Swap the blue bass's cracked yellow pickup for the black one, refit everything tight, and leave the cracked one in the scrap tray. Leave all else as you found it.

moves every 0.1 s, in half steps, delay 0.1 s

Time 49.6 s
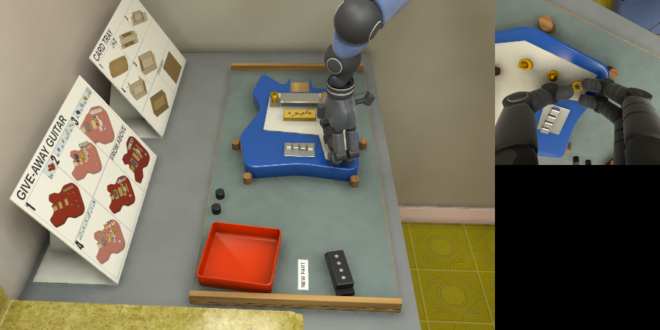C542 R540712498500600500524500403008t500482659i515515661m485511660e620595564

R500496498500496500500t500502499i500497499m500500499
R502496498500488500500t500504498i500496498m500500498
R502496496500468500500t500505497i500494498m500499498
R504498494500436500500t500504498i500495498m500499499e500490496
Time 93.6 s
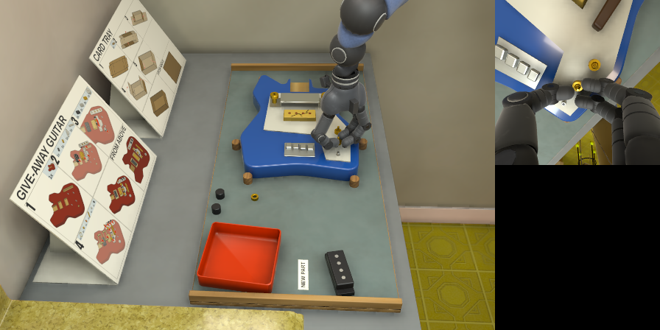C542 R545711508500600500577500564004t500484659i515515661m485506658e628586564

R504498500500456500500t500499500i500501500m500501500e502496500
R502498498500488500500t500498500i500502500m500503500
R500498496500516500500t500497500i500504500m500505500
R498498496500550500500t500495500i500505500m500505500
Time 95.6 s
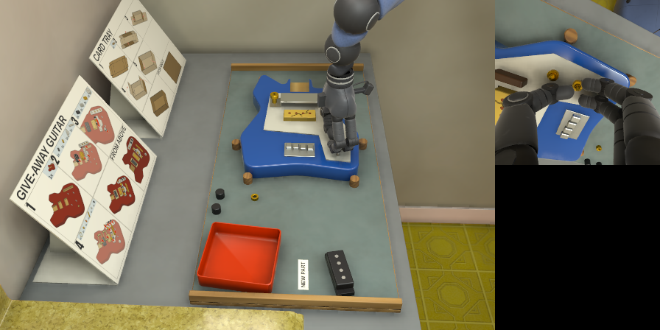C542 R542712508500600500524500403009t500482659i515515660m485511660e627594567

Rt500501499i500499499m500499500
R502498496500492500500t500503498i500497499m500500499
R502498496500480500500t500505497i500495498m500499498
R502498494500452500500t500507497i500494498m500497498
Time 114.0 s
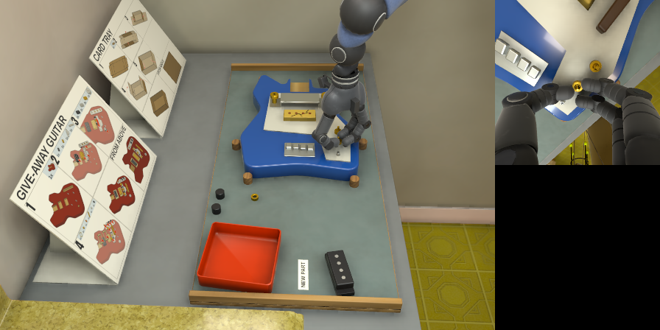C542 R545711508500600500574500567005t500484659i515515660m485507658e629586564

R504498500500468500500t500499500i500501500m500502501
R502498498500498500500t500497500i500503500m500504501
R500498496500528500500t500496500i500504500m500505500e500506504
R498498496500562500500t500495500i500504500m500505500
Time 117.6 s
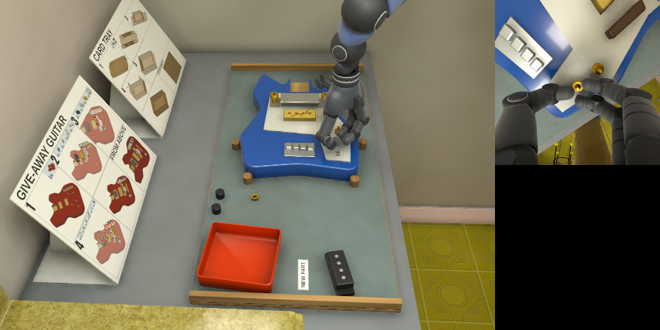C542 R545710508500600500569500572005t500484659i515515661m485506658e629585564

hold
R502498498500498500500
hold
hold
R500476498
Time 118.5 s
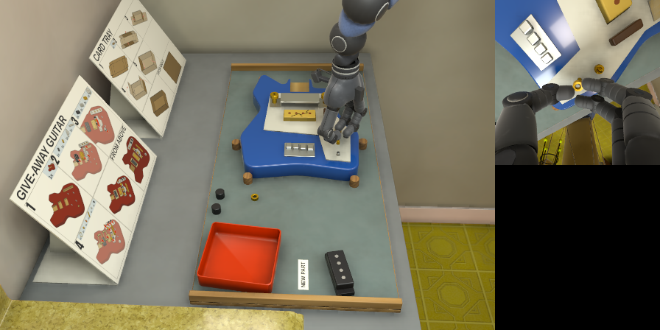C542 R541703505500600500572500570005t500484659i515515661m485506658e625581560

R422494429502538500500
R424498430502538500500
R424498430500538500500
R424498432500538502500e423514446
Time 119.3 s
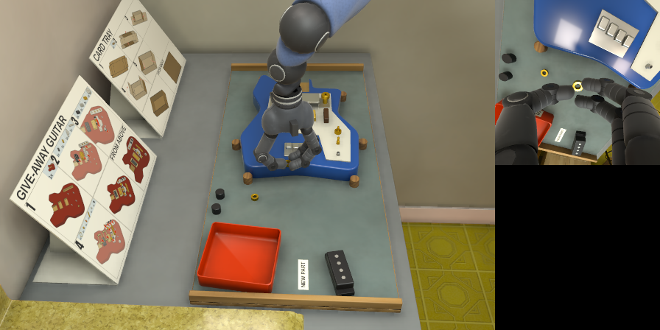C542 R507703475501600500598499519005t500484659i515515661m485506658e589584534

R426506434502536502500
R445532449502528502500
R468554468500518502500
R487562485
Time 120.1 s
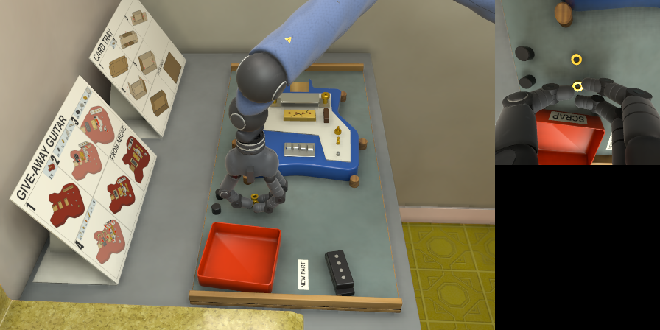C542 R491720462500600500600500493005t500484659i515515661m485506658e574597523

hold
hold
hold
R500500498t500503499i500493496m500501501
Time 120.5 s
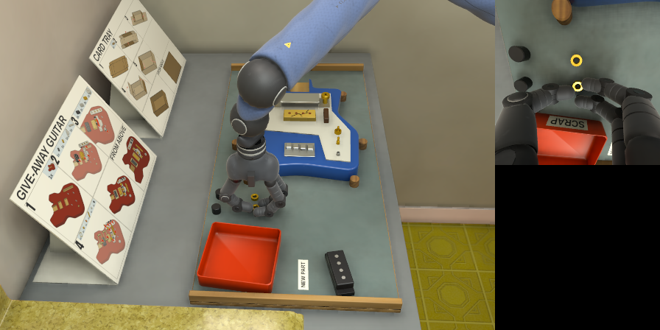C542 R491721462500600500600500493005t500484659i515515661m485506658e574597524

R500504498
R502506496
R502508496
R502508498
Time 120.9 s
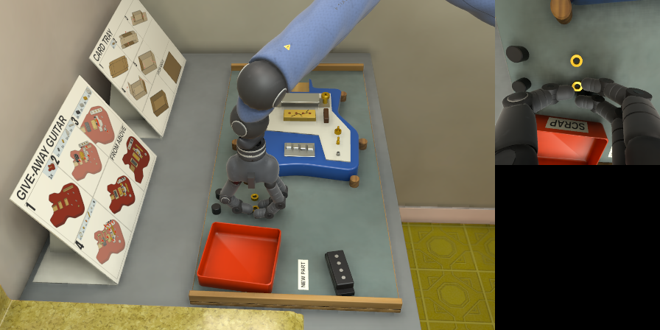C542 R491723462500600500600500493005t500484659i515515661m485507659e573599524

R502496498
Rt500503499
Ri500494497
R500498498
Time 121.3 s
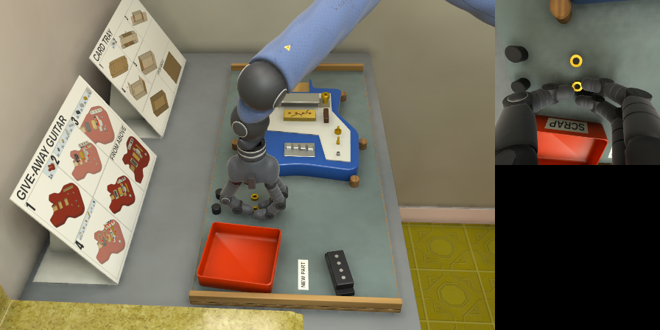C542 R491722462500600500600500493005t500483659i515515661m485507659e574599524

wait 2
Ri500495497
Rt500501499i500498499
Rt500499500i500501500
Rt500498500i500502500m500502500
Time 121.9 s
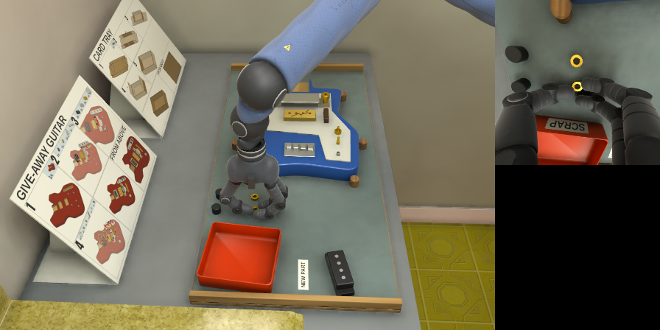C542 R491722462500600500600500493006t500483659i515515661m485507659e574599524

Rt500496500i500504500m500504500
Rt500495500i500505500m500505500
Rm500511501
hold
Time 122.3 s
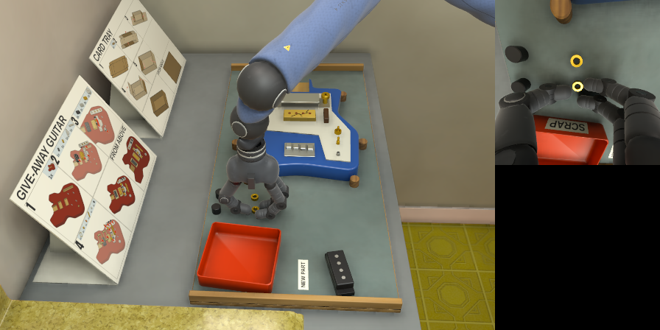C542 R491723462500600500600500493015t500478659i515520661m485512659e574599524

hold
Ri500500499
Rt500500499
Rm500501500
Rt500501500
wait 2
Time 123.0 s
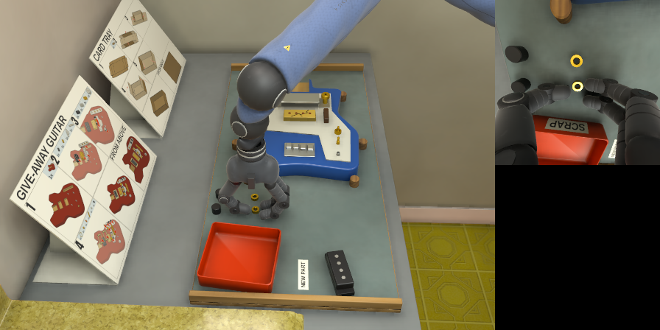C542 R491722462500600500600500493019t500478659i515520660m485520660e574599524

R502478498
R502456498
R502434498
R506424502t500498500i500501500m500502500
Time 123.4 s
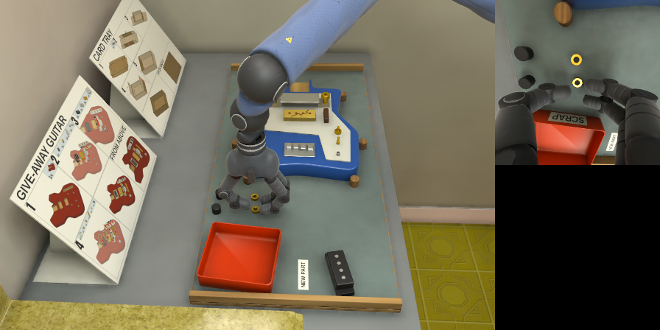C542 R491715462500600500600500493019t500479659i515520660m485520660e576594524

R521424519500504500500
R538438540500508500500e544466537
R555462557500510498500i500501500
R562486566500512498500
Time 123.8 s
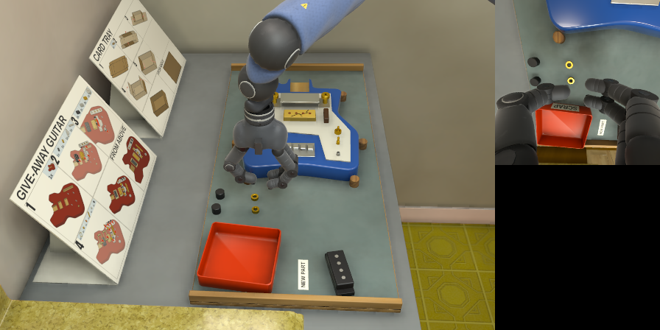C542 R501702472500600500599500487022t500477659i515521660m485522660e586586531

R566498568500514498500
R566498568500512498500
R566496566500512500500e565502562
R566496568502512500500e569500560
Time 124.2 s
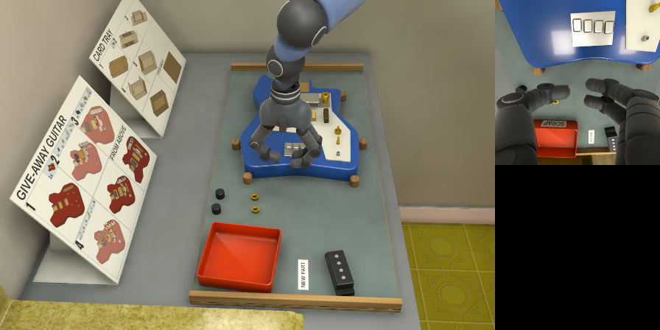C542 R513702486499600499598501479023t500477659i515522660m485522660e600587546

R568496568502512498500e567506558
R566498570500514498500e569510556
R564498568500514498500
R564498566500512498500
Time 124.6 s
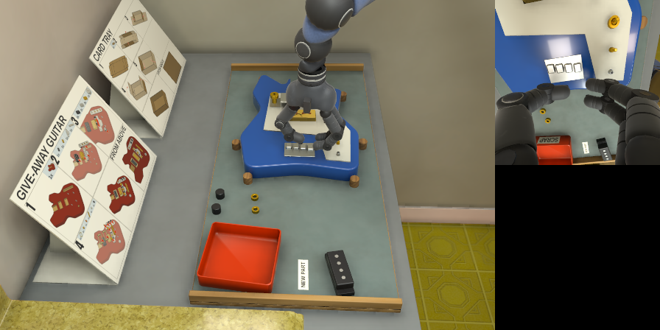C542 R530702503499600499595500468023t500477659i515522660m485522660e616588559

R561496560500510498500
R553496553502510498500
R544498545502508498500e550508529
R538500536500508500500e543508522
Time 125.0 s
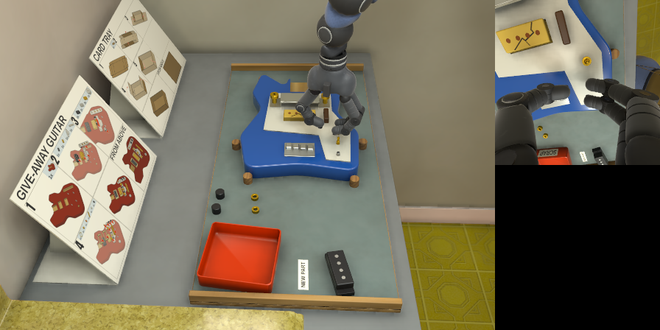C542 R541702514500600499592500462023t500477659i515522660m485522660e630591567

R529504526500506500500
R519506519
R510504509
hold
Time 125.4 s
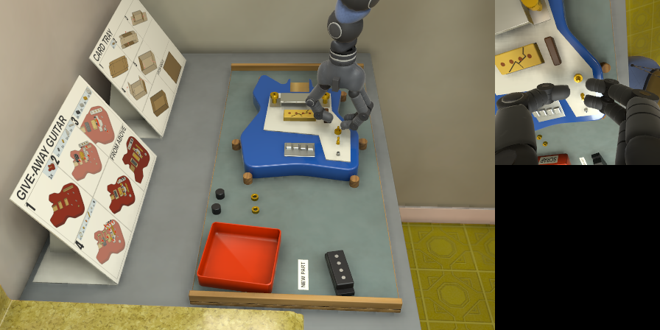C542 R544703518500600499592500460023t500477659i515522660m485522660e636592571

hold
hold
hold
R502510498
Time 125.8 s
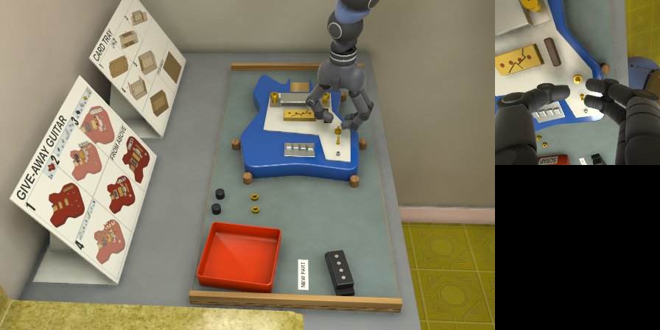C542 R544703518500600499592500460023t500477659i515522660m485522660e636592570

R502522498t500501500
R502528498t500503499i500498500m500498500
R502526496t500501500i500500501m500500501
R502522496t500502499i500498499m500498499
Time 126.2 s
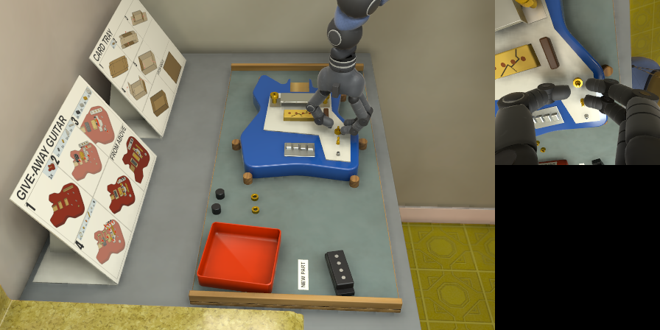C542 R544709518500600499592500460020t500478658i515521660m485521660e634595571

R502516496t500500501i500499500m500499500
R502508498t500500501
Rt500499500
hold
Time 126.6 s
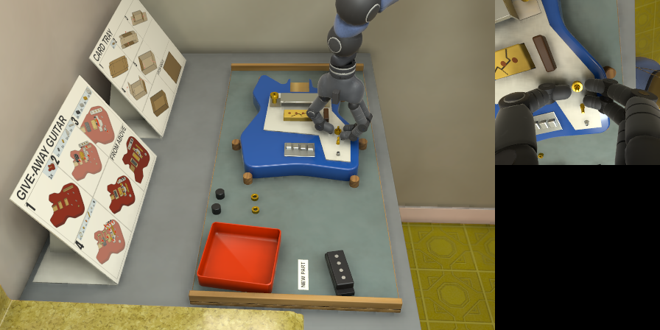C542 R544712518500600499592500460020t500478658i515520660m485520660e634597572

R500496496
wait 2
Rt500505500i500495500m500495500
hold
Ri500495500m500495500
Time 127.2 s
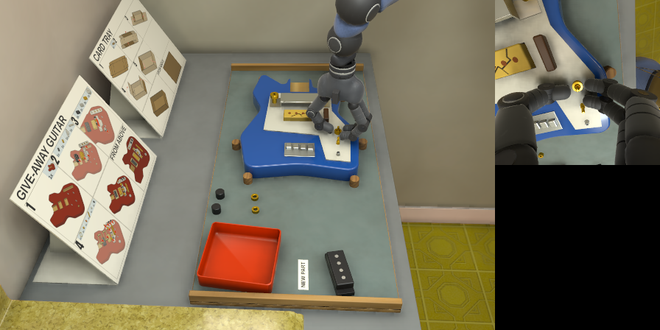C542 R544712518500600499592500460013t500481658i515517660m485517660e634597572

Rt500503500i500495500m500495500
Rt500503500i500495500m500495500
Rt500498500i500499500m500495500
Ri500500499m500495500
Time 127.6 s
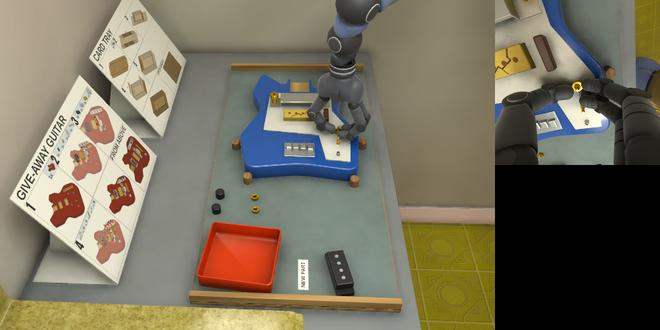C542 R544712518500600499592500460008t500483659i515515661m485512660e634597572

Rt500500499i500498499m500498500
Rt500505498i500495498m500498498
Rt500510496i500492497m500496497
Rt500511495i500490495m500494496
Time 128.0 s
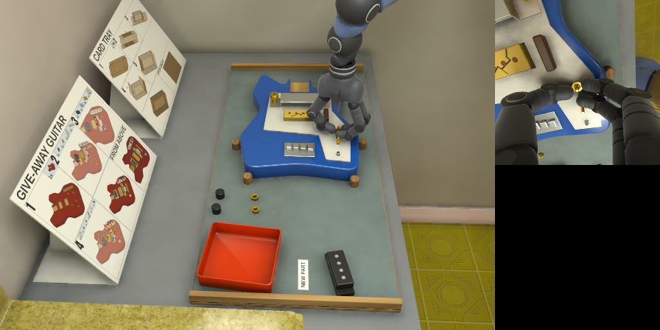C542 R544712518500600499592500460005t500483659i515515661m485507658e634597572

Rt500511494
Rt500511494i500488494m500496498
Rt500511494i500487494
hold
hold
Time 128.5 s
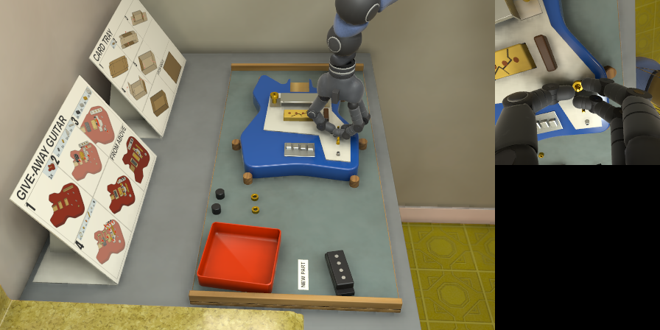C542 R544712518500600500592500460002t500484659i515515661m485502656e634597572

R502500496500492500500
R504500496500478500500e500496498
R506500496500448500500
R508500496500422500500
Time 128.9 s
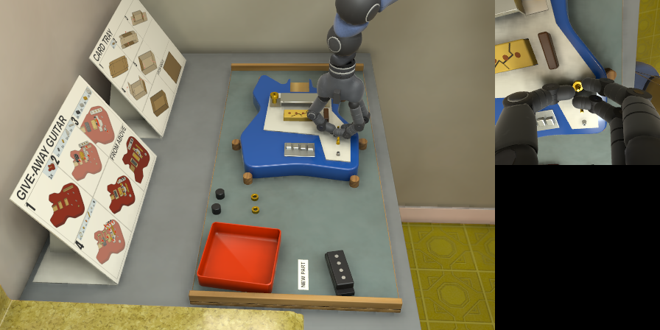C542 R545712518500600500599500487002t500484659i515515661m485502656e634595571

R508500498500410500500e506492500
R508500498500410500500e504490498
R508500500500410500500e508492500
R508500500498412500500t500508495i500490495e508494500
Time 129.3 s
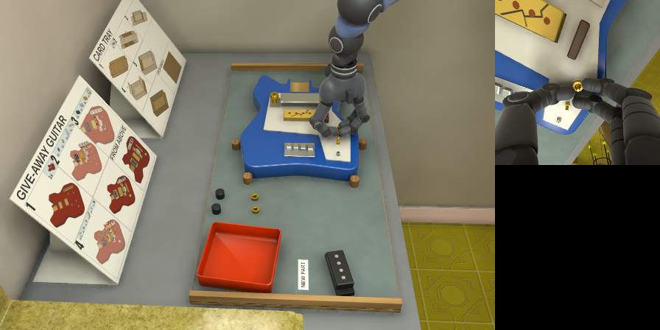C542 R546711518500600500586500551002t500484659i515515661m485502656e634592570

R506500500498434500500t500503499i500496499e508496502
R506500500500462500500t500499500i500501500m500501500
R504500500500494500500t500498500i500502500m500502500
R502500498500520500500t500496500i500504500m500504500
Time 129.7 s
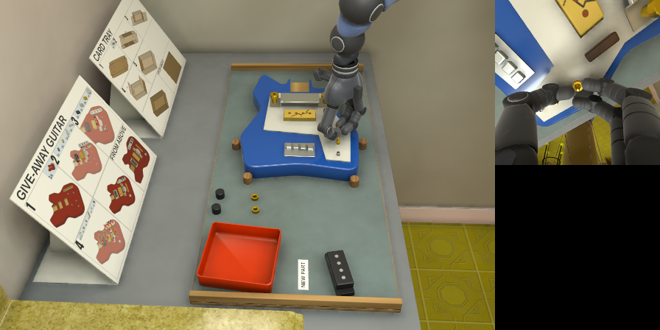C542 R546712518500600500572500569004t500483659i515516661m485503656e635591570

R498498496500554500500t500495500i500505500m500505500
R496498496502582500500t500494500m500512502e496514506
R496496496502594500500t500498499i500501499m500512503
R494496494502596500500m500510504e496514504
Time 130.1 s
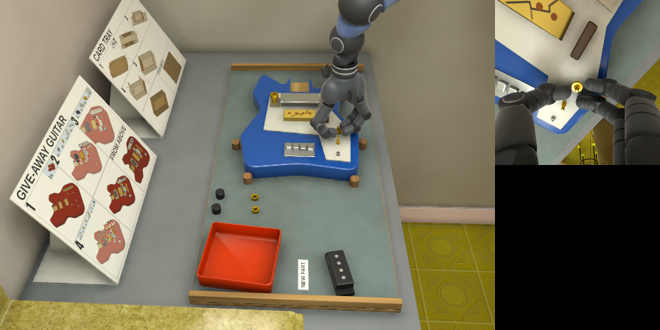C542 R546712518500600500597500523017t500478659i515520661m485513657e635594571

R494498496500596500500t500502500i500499499
R494496498500594500500e496516504
R496498500502580500500t500506501i500495500m500496501
R498498498502550500500t500506500
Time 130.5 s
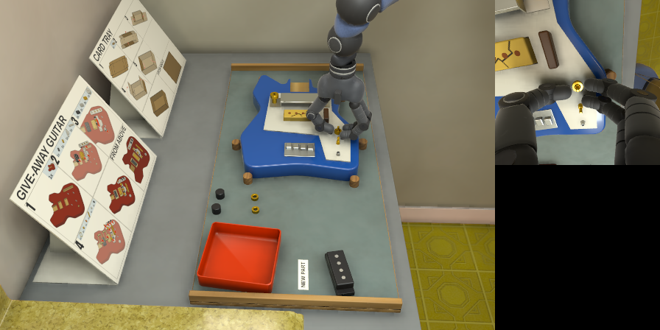C542 R544712518500600500588500453013t500482659i515517660m485516660e634596571

R500498498500524500500i500495500m500495500
Rt500499500i500495500m500495500
R502496496500502500500t500499499i500499499m500495499
Rm500495500
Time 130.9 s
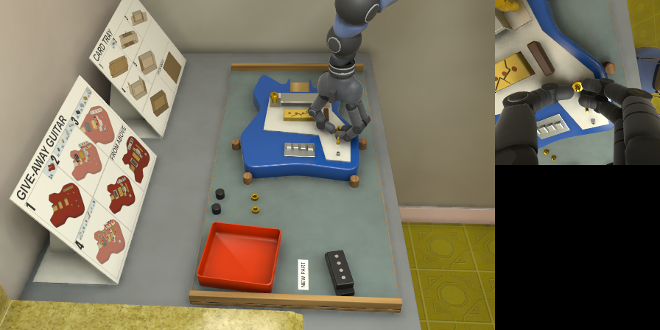C542 R544712518500600500585500447008t500482659i515515661m485511660e634597572

R500498498t500502499i500498499m500499500
R500498498500494500500t500504498i500496498m500499499
R502498498500486500500t500504498
R504498496500466500500t500504498i500495498m500499499
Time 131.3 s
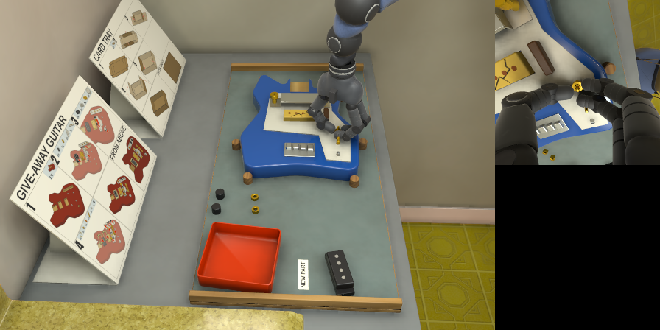C542 R544712518500600500587500451007t500483658i515515660m485509659e634597572

R506496496500434500500e502490496
R506496496500410500500
R508496496500404500500t500505498i500494498m500499499
R508498498500406500500e506490500
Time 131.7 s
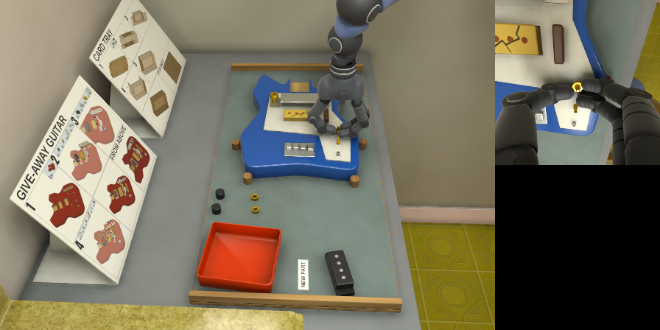C542 R545712518500600500600500508006t500483659i515515661m485508659e634595571

R508498498498406500500t500506497i500494497m500498499e506486498
R508498500498410500500t500505497e506490498
R506498500500432500500t500502499i500498499m500499500
R504498498500460502500t500499500i500501500m500502501
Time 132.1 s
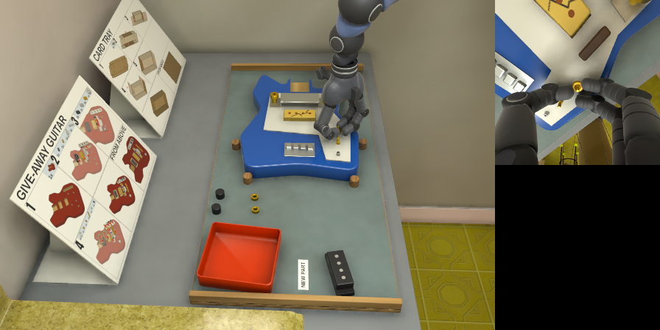C542 R546712519500600500576500566005t500483659i515515661m485507658e635591570

R504498498500490500500t500498500i500502500m500504501
R502498498500518500500t500496500i500504500m500505500
R498498496500552500500t500495500i500505500m500505500
R496498494502580500500t500498500i500503500m500508501e496512504
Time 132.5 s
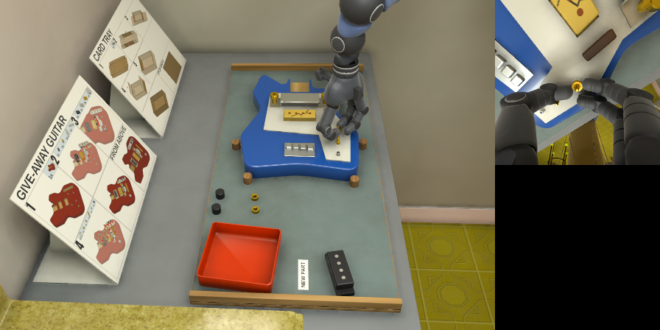C542 R546712518500600499583500556013t500480659i515518661m485511658e635593571

R494496494502594500500
R494496496502596500500i500500499m500506501e494514504
R496498498500594500500
R494496498500594500500e498516506
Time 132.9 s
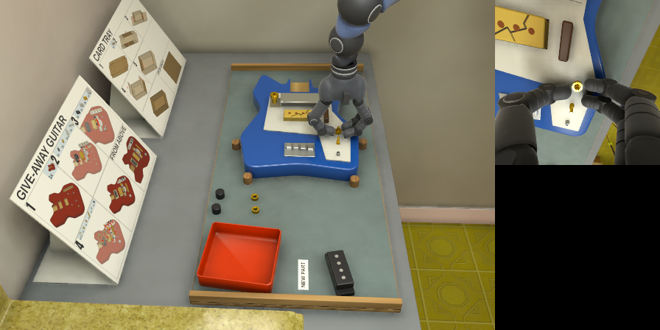C542 R545712518500600500599500489017t500479659i515519660m485518660e634595571

R496496500500584498500t500506500i500495500m500495500
R498496498502554498500m500495500
R500498496502526500500i500495500
R500498496t500499500i500495500m500495500
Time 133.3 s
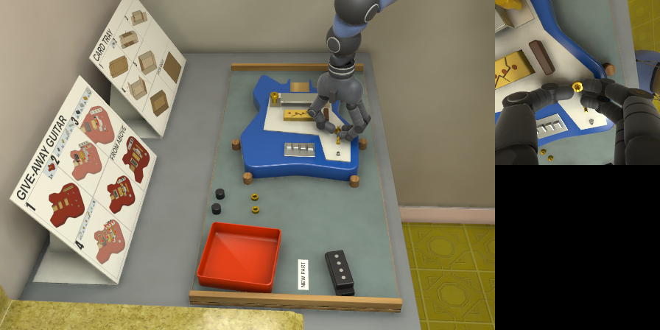C542 R544712518500600500585500447009t500483659i515515660m485514660e633597571

Ri500499500m500495500
R502498498500500500500
Ri500501499m500495500
R500498498500496500500t500502499i500498499m500500499
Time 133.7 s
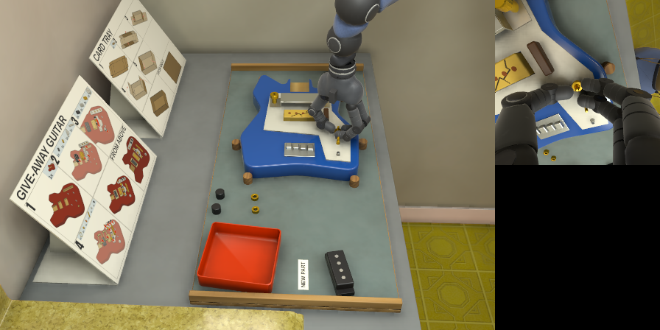C542 R544712518500600500585500447007t500482659i515515660m485509660e633597572

R500498496500488500500t500504498i500497499m500499499
R502498496500468500500m500501499
R506498496500436500500i500496499e506492500
R508498496498412502500m500499500
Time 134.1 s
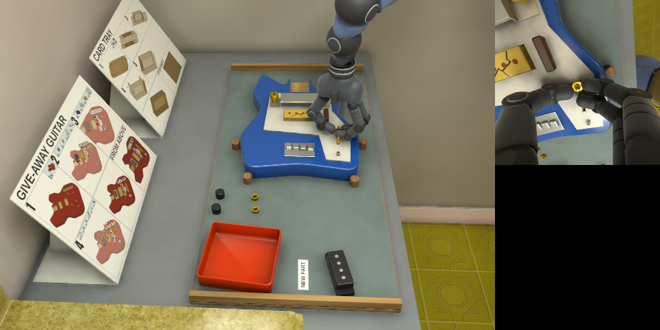C542 R545712518500600500596500471006t500483658i515515660m485509659e633596571

R508498498498406500500t500504498i500495498e506490498
R508498498500406500500e504488496
R506498500500406502500t500505498i500494498m500498499e504490496
R506498500498408500500i500495498
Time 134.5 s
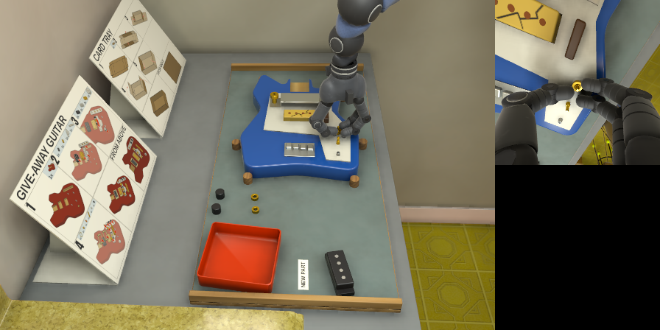C542 R546712518500600500587500548006t500483659i515515660m485508659e635593570

R506498500500430500500t500502499i500498499m500499500
R504498500500456500500t500499500i500501500m500501501
R502498498500488500500t500498500i500502500m500503501
R500498498500516500500t500496500i500504500m500505500
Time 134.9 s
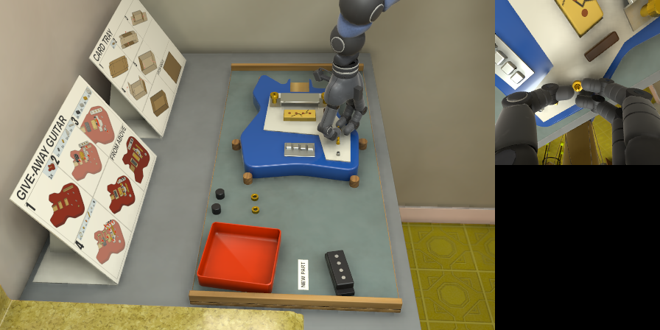C542 R546712518500600500572500570007t500483659i515515660m485508659e635592570

R498498496500548500500t500495500i500505500m500506500e500508504
R496496494500578500500t500497500i500503500m500508500
R496496494502592500500t500499500m500507501e496514504
R496498496502594500500
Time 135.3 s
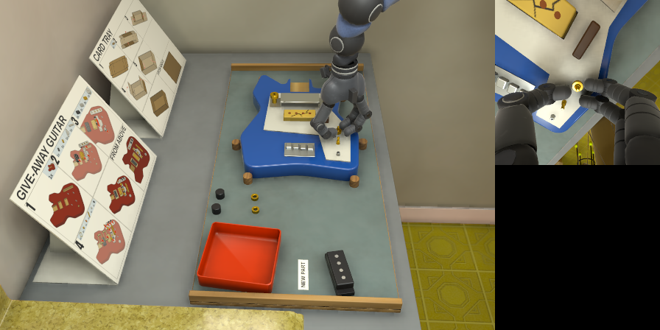C542 R545712518500600500599500517017t500479659i515519660m485517659e635594571

R494498496502594500500t500501500m500503501e496516506
R494498498500596500500
R496496500500586500500t500506500i500495500m500495500e498514504
R498496500500556500500m500495500
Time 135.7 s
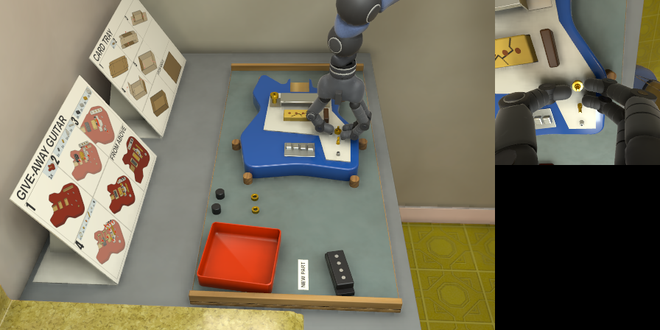C542 R544712518500600500588500453013t500482659i515517660m485516660e634596572

R498496496502526500500t500505500i500495500m500495500
R500498496502510500500t500499500i500495500m500495500
R502498496500502500500i500499499m500495500
Rm500495500
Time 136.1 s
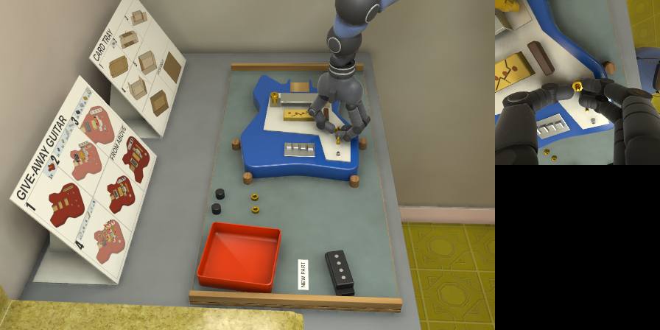C542 R544712518500600500585500447008t500482659i515515661m485511660e634597572

Rt500501499i500499499m500498500
R500498498500496500500t500503499i500497499m500500499
R500498498500488500500t500505497i500495498m500499498
R502498496500472500500t500506497i500493497m500497498
